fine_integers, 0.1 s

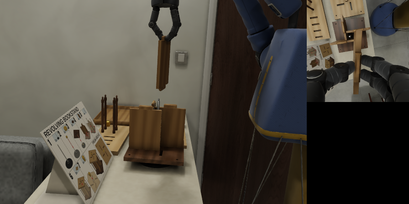R 599 231 569, -6 0 -100, -98 17 6, 6, tips 0 -15 176, 15 13 178, -15 13 178. Base. Camera 460 1403 581, 14 -96 -24, -99 -16 4
59902,23112,56927,19935,-23635,-543,565,0,-1517,17600,1517,1277,17797,-1517,1318,17761,0,0,0

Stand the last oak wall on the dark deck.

56345,25672,56206,21846,-21845,-615,0,0,958,16339,1517,-686,16852,-1517,-550,16887,-3,-4,0
